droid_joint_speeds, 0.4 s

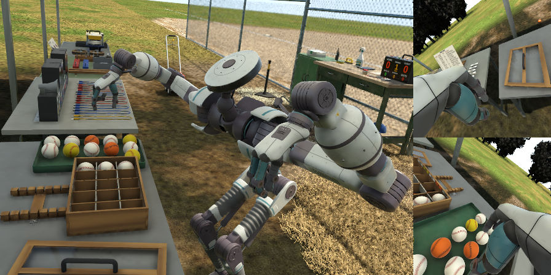R joints 117 103 -53 127 -87 75 -156, 526 -495 236, 0 0 -100, 100 5 0, 50, tips 21 9 153, 21 106 155, 9 54 93. L joints 150 95 -71 111 88 -96 22, 534 594 339, 0 1 -100, -99 -13 0, 15, tips 21 -40 154, 34 -75 155, 9 -75 155. Torso joints 257. Base. Camera 1147 1117 756, -58 -73 -36, -80 59 10

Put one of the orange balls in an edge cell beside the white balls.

[-0.05, -0.04, -0.30, 0.29, -0.16, -0.33, 0.01, 0.57, 0.000, 0.000, 0.000, 0.000, 0.000, 0.000, 0.000, 0.000, 0.000, -0.01, 0.00, -0.01, 0.00, 0.00, 0.01, 0.00, 0.88, 0.000, 0.000, 0.000, 0.000, 0.000, 0.000, 0.000, 0.000, 0.000, 0.003, 0.000, 0.000, 0.000]
